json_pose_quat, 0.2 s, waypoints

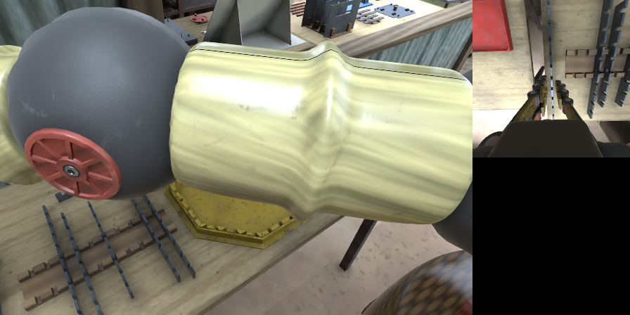R 546 624 92, -1 0 -100, 10 -99 0, 18. Base. Camera 141 358 662, 61 -38 -69, -50 -86 3
{"arm": {"position": [0.546, 0.624, 0.092], "rotation": [0.001, -0.999, -0.051, 0.004], "gripper": 0.018}, "base": [0.000, 0.000, 0.000]}

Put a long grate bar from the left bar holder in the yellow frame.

{"arm": {"position": [0.563, 0.625, 0.058], "rotation": [0.001, -0.998, -0.055, 0.002]}}
